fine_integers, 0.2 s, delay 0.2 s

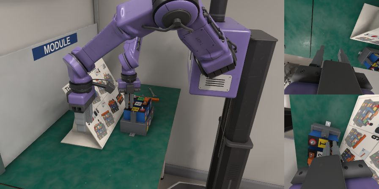R 379 45 937, 0 1 -100, 94 34 0, 9. L 467 337 1013, 0 0 -100, -3 -100 0, 46. Base. Camera 195 943 1435, 12 -89 -44, -99 -15 3
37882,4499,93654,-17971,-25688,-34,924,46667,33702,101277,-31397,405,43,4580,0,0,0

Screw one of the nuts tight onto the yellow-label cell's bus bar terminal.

38840,4292,93634,-28593,-12958,72,727,46670,33673,101289,-31396,401,42,4580,4,0,2
